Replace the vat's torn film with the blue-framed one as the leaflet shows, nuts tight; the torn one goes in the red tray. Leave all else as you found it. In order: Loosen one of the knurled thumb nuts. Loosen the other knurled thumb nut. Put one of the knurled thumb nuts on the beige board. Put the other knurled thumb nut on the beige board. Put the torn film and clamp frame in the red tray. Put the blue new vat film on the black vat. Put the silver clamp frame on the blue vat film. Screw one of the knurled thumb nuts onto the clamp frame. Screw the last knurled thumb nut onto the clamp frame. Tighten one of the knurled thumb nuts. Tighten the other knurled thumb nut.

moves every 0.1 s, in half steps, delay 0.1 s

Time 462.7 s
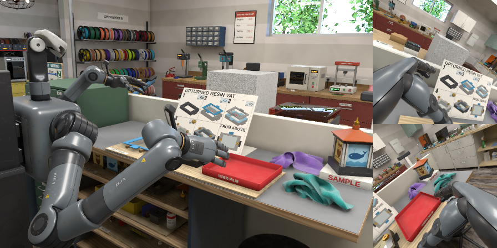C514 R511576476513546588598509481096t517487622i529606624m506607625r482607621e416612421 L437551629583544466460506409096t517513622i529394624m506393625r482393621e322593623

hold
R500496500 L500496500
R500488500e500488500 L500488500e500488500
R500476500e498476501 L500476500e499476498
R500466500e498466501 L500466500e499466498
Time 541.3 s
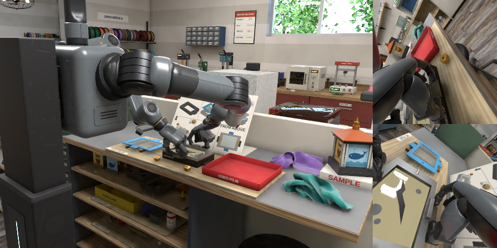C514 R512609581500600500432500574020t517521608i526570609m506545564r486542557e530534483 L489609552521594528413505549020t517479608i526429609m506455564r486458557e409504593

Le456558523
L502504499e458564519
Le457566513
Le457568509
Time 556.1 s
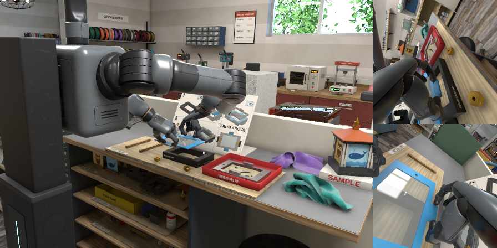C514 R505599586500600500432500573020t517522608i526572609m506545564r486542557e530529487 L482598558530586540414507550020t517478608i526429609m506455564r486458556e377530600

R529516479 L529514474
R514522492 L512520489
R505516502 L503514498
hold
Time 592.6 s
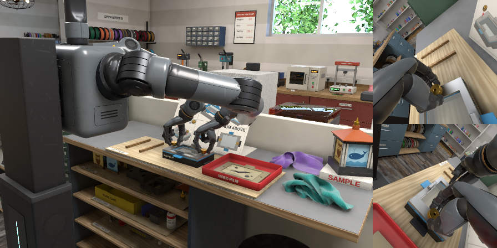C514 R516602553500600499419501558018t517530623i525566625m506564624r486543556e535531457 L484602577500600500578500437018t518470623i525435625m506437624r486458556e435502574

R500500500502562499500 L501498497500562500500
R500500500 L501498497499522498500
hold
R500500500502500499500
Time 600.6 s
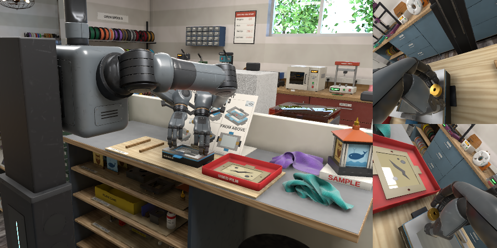C514 R516602554499600500503500400038t517519624i526574625m506574624r487540566e523525500 L483602577500600500504500600037t517480623i526426625m506426625r487460567e411518594

R501498497502390499500 L499498498501390497500
R499498498500392500500 L498498497501390497500
R498498497500394500500e513448474 L497498495501394497500e454438503
R500500496500400500500 L500498496501402497500
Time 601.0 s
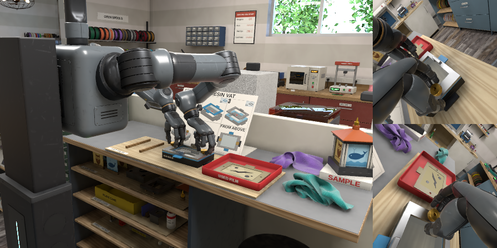C514 R516602554501600500582499443038t517519624i526574625m506574624r487540566e525512497 L483602577499600499422499563037t517480623i526426625m506426625r487460567e391508600

R501500497500438500500 L501496497502438496500
R501500497501480502500
R501500502
L499500503500500500500
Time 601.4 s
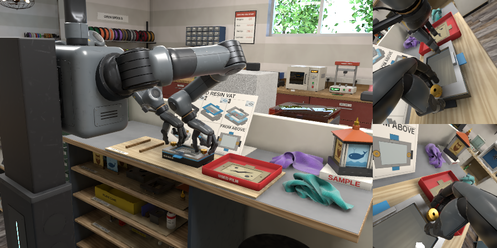C514 R516601553501600500598500478038t517519624i526574625m506574624r487540566e527508494 L483602576500600500404500530037t517480623i526426625m506426625r487460567e392500598

hold
hold
hold
hold
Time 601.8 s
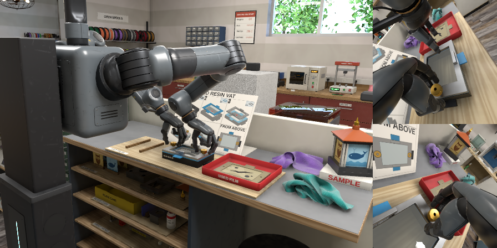C514 R516601554500600500597500477038t517519624i526574625m506574624r487540566e527508494 L483602577500600500404500529037t517480623i526426625m506426625r487460567e393500598

hold
R501502502 L501502502
hold
hold
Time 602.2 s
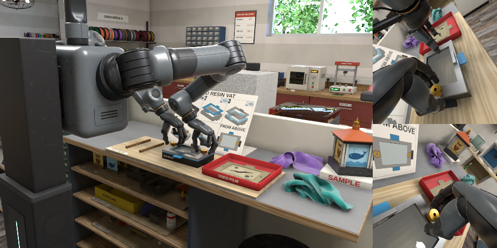C514 R516602554500600500597500477038t517519624i526574625m506574624r487540566e527509494 L483602577500600500404500529037t517480623i526426625m506426625r487460567e393500598

hold
R499498498t500506500i499493500m500495500 L499498498500502500500t500495500i500505500m500506500
R499498498500502500500t500512500i499487499m500489500 L498496497t500489500i499511500m500511500
R499498498500506500500t500512500i499491499m500488500 L498498497500504500500t500489500i499511500m500511500
R500498500500510500500t500504500i499494500m500495500 L499500498500510500500t500498500i500501500m500501500
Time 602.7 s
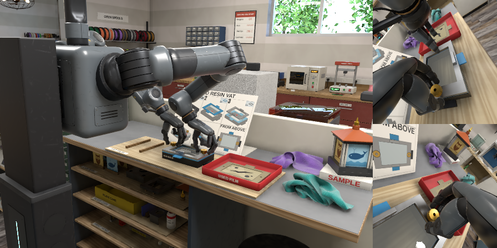C514 R516601553500600500597500476022t517527624i525566625m506566625r487540566e527509494 L483602576500600500405500531023t517474623i525433625m506434625r487460567e392500598

R500500500500520500500i500499500m500501500 L500500500500522500500t501497499i500501499m500502498r500500498
R500500500500536500500t501506498i500496499m500499499r500500499 L498500501500536500500t501491497i500503498m500503497r500500497
R500500500500566500500t502512497i500494498m500496498r500500497 L501500502500566500500t501489497i500505499m500505498
R501500502499592498500t502514496i499493498m500495498 L503502501500592500500t500490497i500506498m500506498r500500497
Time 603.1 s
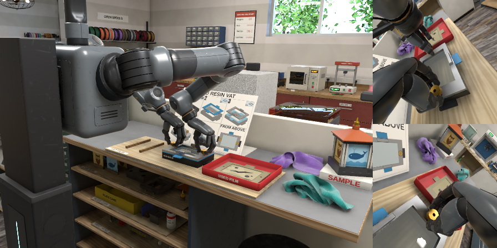C514 R516601553500600500592500461021t516527624i525565625m506564624r487540566e526510495 L483602576500600500411500546020t517471623i525434624m506435624r487460565e391505599

R502500503497604499500r500500497 L503500501500604500500r500500497
R504500502500608500500t503513497i499491498m500495499r500500497 L503500501500608500500
R504500502500608500500 L504500500501608502500r500500497
R503500501500608500500m500494498r500500497 L504500500501608502500i500506499m500505499
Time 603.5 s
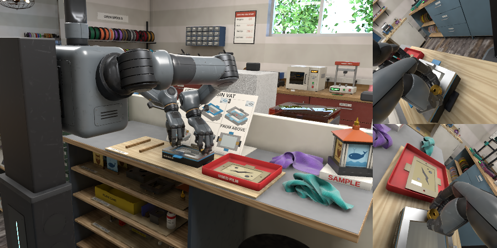C514 R516601554500600500530500405018t516529623i525565625m506563624r487540562e523522501 L483602577501600500477500597019t517470623i525435624m506435624r487460561e405518596

R505500502500608500500 L504500500501610502500
R505500502500608500500i499491497m500495498r500501497 L503500498501608502500r500499498
R504500500500610500500 L503500498503610501500e583498444
R506500499500608500500 L505498497503610501500
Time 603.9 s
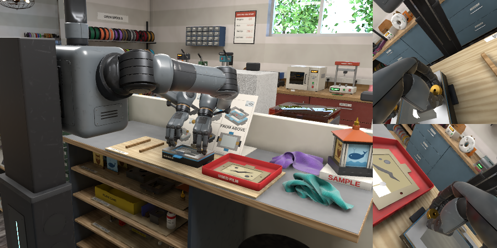C514 R516602554500600500450500413018t516530624i525565625m506563624r487541558e525530495 L483602577501600499556500583019t517471623i525435624m506436624r487459558e424520586

R505500497500608500500r500501499 L502498496504610502500r500499499
R505500497499608498500 L502500496503608501500
R505500497499610498500 L502498496503610501500
R502498496502610499500 L502498496503610501500
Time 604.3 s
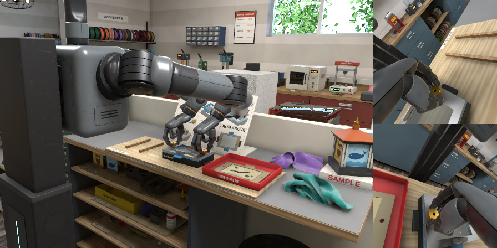C514 R516602553500600499405500468018t516530624i525565625m506563624r487542557e530533484 L484602577501600499597500525019t517471623i525435624m506436624r487458557e432517579

R502498496502610499500e524486392 L501498497503610501500e513438479
R502500495500610500500 L500498496502610499500
R502500495500610500500 L499498498502610499500
R500500496502602499500 L499498498502602499500
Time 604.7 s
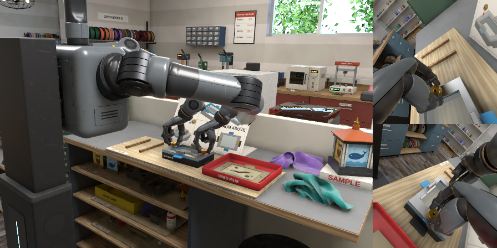C514 R517602553501600499412501548018t517530624i525565625m506563624r487542557e535531462 L484602576500600499584499445019t517471623i525435624m506436624r487458557e434505575

R500498496502562499500 L498498497502562499500
L499498498500522500500t499490498r500499499
hold
hold
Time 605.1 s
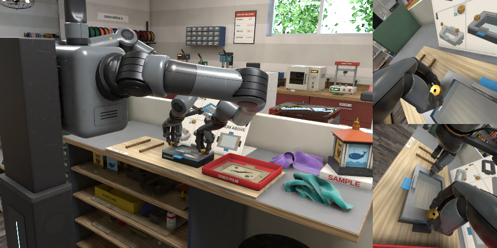C514 R516602553500600499446501584018t517530624i525565625m506563624r487542557e536526452 L484602576500600500548500412019t517471623i525435624m506436624r486458557e433498575

R499498498502500499500
hold
hold
L498498501
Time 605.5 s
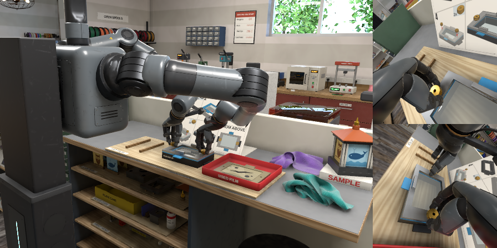C514 R516602553500600500446500584018t517530624i525565625m506563624r487542557e535526452 L484602576500600499548499412019t516471623i525436624m506436624r486457556e433498575

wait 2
R501498497500496500500t501506499i500495499m500498499 L497498499503498501500t500494498i500502499m500502499
R501498497500492500500t500499500i500499500m500499500 L496500498503492501500t500499500i500499500m500500501
R501500497500480500500i500501500m500501500 L496500498500480500500t500501500m500499500
R499500498500462500500t500498500i500501500m500501500 L497500499500462500500t500501500i500498500m500498500
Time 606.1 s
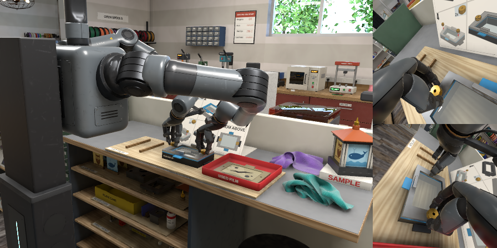C514 R517602552500600500443500582019t517529624i525567625m506563624r487542557e535526452 L483602576500600501550501414020t516472623i525435624m506435625r486457556e433498574

R499500498500432500500t500498500i500501500m500502500 L498500501500432500500t500502500i500498500m500498499
R500500500500406500500t500497500i500502500m500503500 L500500500502406499500t500502500i500497500m500497500
R502500503501394502500t500492500i501507499m500509500r500499503 L501502502499394498500t500507500i501493500m500492500r500502504
R500500504501392502500m500510499r500498506 L501502502499392498500t500506500r500503506
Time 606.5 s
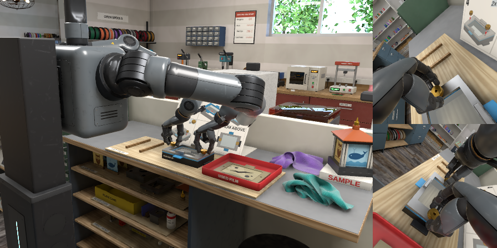C514 R517602552500600500407500536026t517526624i526570626m506568625r487542557e534533467 L483602576500600501590500457026t516475623i525432624m506432624r486457556e435509575

R498500504500392500500i500504499r500498506 L499500503499392498500r500502507
R497498502501390497500m500502500r500499506 L497500502499392498500r500501506e482536524
R497498502501392497500i500499500m500499501 L497500502499394498500r500500504
R497500502501392497500 L498500501502394499500r500500503
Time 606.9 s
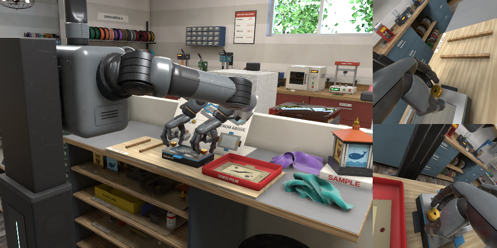C514 R517602553499600501406500465039t517520624i526575624m506576624r487540564e530533483 L483602576500600500596500528037t516480623i526427624m506426625r487460564e432516578

R498500501501392497500 L498500501501394497500
R498498501501392497500m500499500r500500501 L497500502501392497500
R498498501501392497500 L497500502499392498500
R497500499502390499500 L497500499498392497500
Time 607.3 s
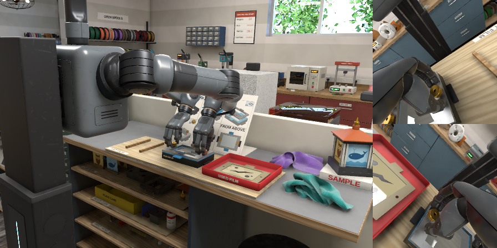C514 R517602553499600500462500408038t517520624i526574625m506575625r487540566e525529497 L483602577499600502544499590038t516480623i526426624m506426625r487460567e420519589

R497500499500392500500e494456517 L497498499500392496500
R499500498502392499500 L496498498501392497500
R499498498502392499500 L498498497501392497500e413460524
R498498497502392499500 L500498496501392497500
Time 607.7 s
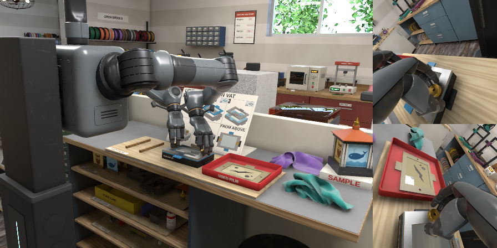C514 R516602553500600500552500415038t517520624i526574625m506574625r487540567e524517499 L482602577499600501454499589038t516480623i526426624m506426625r487460567e396513599

R498498497501394502500 L500496496502394496500
R501500497501400502500 L500496496502400496500
R501500497500440500500 L500496496502438495500
R499500498500480500500
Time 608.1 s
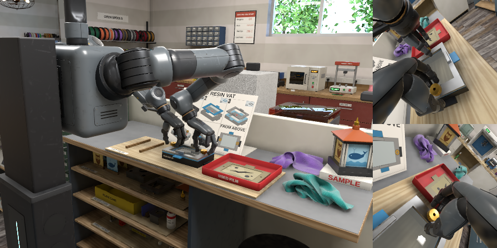C514 R516601553500600500595500469038t517520624i526574625m506574625r487540567e527510494 L482602576498600500408498538038t516480623i526426624m506426625r487460567e392502599

hold
R499500503500500500500
L498500501
Rt500503500i500497500m500496500 L499498498500500500500t501497500i500501500m500503500
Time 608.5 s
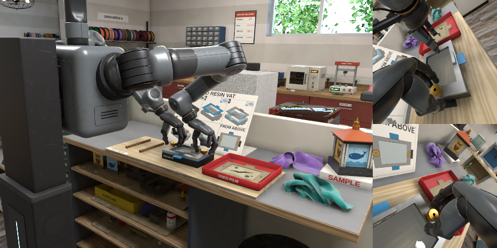C514 R516601553500600500598500478038t517520624i526574625m506574625r487540567e527509493 L483602576500600501404500529038t516480623i526426624m506426625r487460567e393500598

R502498499502502499500t500509500i499492500m500491500 L501498497t501492500i499507500m500508500
R501500502502504499500t500512500i499488500m500488500 L502500499498502501500t500488500i499510500m500512500
R499500503500506500500t500503499i500499499m500498499 L501500502498506501500t500490500i499511500m500507500
R499500503500510500500t500506498i500499499m500498498r500501498 L501500502500510500500t500497500i500501500m500501500
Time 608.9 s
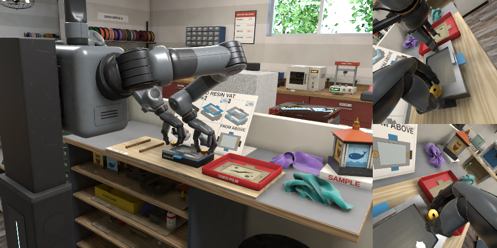C514 R516601553500600500597500477023t517527624i525567625m506566625r487540567e527509493 L483602576500600500405500530024t517474623i525432624m506433625r487460567e392500598

R500500500500520500500t501510497i500497499m500497498r500500497 L498502501500520500500i500501500m500502499
R500500500500536500500t501512497m500495498r500500497 L498502501500536500500t500495498i500503499m500505498r500500498
R501500502500566500500i500495499r500500497 L500502500500566500500t501490497i499506499m500507498r500500497
R501500502500592500500t502511497m500495498r500500497 L500502500500594500500t501489497i499508498m500507498
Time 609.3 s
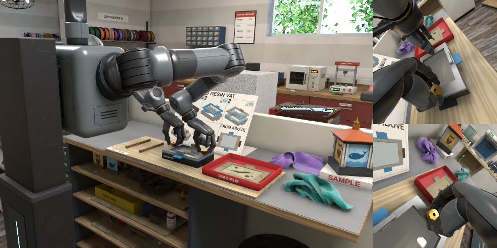C514 R516601553500600501592500461019t516529623i525565624m506565624r487540564e526511495 L483602576500600500411500545020t517471623i525433625m506435625r487460566e391505599

R501500502498604501500r500500497 L500502500498606501500t501489497i499508498m500507498r500500497
R501500502498610501500m500494498r500500497 L500500500499610503500r500500497
R503500501498608501500r500500497 L500500500501608502500r500500497
R503500501500608500500 L499500498500608500500r500500497
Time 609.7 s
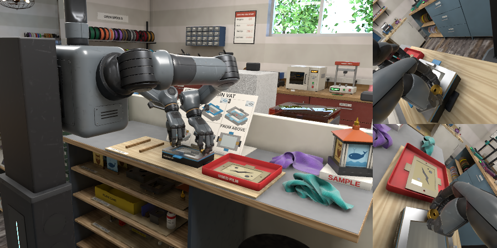C514 R516601553500600500539500408019t516530623i525565624m506565624r487540560e524520500 L483602577500600500467500594018t517470623i525434625m506436625r487460562e401517598

R503500501499608498500i500495499r500501498 L499500498501608502500e598510454
R503500501500610500500 L499500498501610502500r500499497
R502500499500608500500 L499500498501608502500
R502500499500608500500r500501499 L501500497501606502500
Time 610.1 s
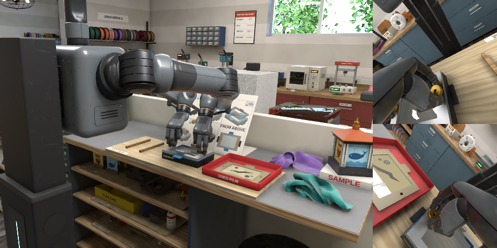C514 R517602553500600500458500409019t517530622i525566624m506565624r487541558e525529497 L483602576501600499548500588018t517470623i525435625m506437625r487459559e420520588

R502500499500608500500 L499500498503608501500m500505498r500499499
R502498499500608500500 L499498498503610501500
R502498499500610500500e531502404 L499498498501610502500
R502498499500610500500 L499500498501610502500e522448474
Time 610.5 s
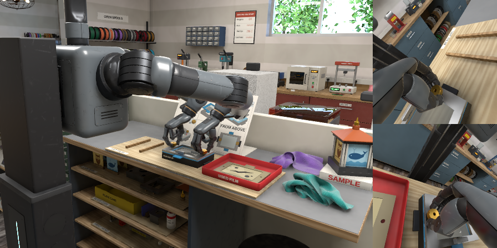C514 R517602553501600499405500468019t517530623i525566624m506565624r487542557e530533483 L483602576501600499597500525018t517471623i525435625m506437624r487458557e432517579

R502498499502610499500 L499498498502608499500
R501500497502610499500 L498498497502608499500
R501500497502610499500 L496500498500608500500
R499498498503600501500 L496498498500600500500
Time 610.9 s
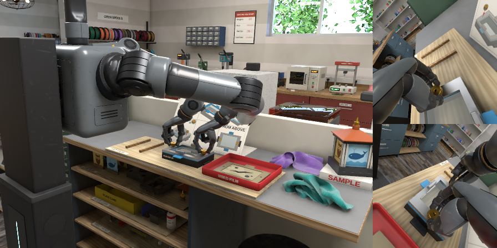C514 R516602552501600499418501558019t517530623i525566624m506565624r487542557e535530457 L483602575500600500577500437018t518470623i525434625m506437624r487458557e434503575

R500498500503562501500 L496498498500564500500
R500498500503522501500
Lt499488497r500499499
hold
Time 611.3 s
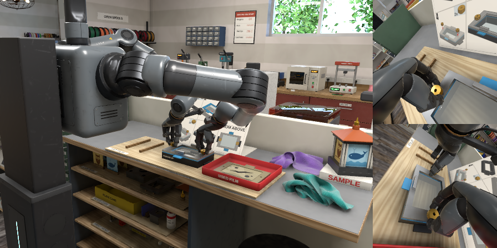C514 R516602552500600500446500584019t517530623i525566624m506565624r487542557e535526451 L483602575500600500548500412018t518471623i525434625m506437624r487458557e432498575

L499498498500500500500
Rt500509498r500501500 Lt499492498i500505498m500502499
R501498502499498498500t500505499i500497499m500497499 L499500498500498500500t499496499i500503499m500501499
R501498502499496498500t500501500i500501500m500500501r500499500 L499500498500496500500t501500500i500501500m500501500
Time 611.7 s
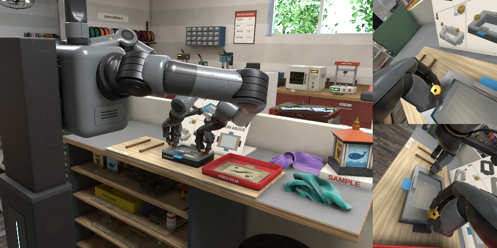C514 R516602552500600501446499584019t517530623i525566624m506565624r486542557e535526451 L483602575500600500548500412018t517470623i525434625m506437625r486457556e432498575

R501498502499486498500t500499500m500501500r500499500 L499498498500486500500t500501500i500499500m500499500
R501500502500472500500t500499500i500502500m500502500 L500498500500472500500t500502500i500499500m500499500
R501500502500448500500t500498500i500502500m500502499 L501500502500448500500t500502500i500498500m500498500
R501500502500418500500t500498500i500503500m500503500 L502500503500418500500t500503500i500497500m500497500
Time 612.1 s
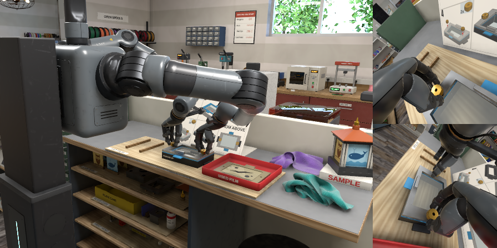C514 R517602552501600500433501574023t517528623i525568624m506567624r487542557e535529455 L483602575500600500562500422022t517473623i525433625m506435625r486457556e433502575

R499500503500398500500t500493500i501505500m500506500r500499504 L502502503500398500500t500508500i501493500m500491500r500502504
R500500504500390500500i500505500r500499505 L502502503500392500500t500507500i501495500r500501505
R498500505500390500500t500494500i500503500m500504500r500498506 L499502503500392500500r500501505
R497500502500392500500r500499506 L497500502499394498500r500501506e484540521
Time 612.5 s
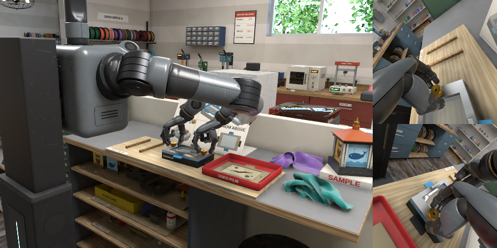C514 R517602553501600501401501517033t517523623i526573625m506572624r487541560e534533469 L484602575499600500597501477035t517479624i526427625m506428625r487458559e434512576

R497500502499390498500 L497500502501392497500r500501505
R497500502499390498500 L498500501502394499500r500501504
R497498502499390498500r500500501 L497500502500392500500
R498500501499390498500 L498500504499390498500
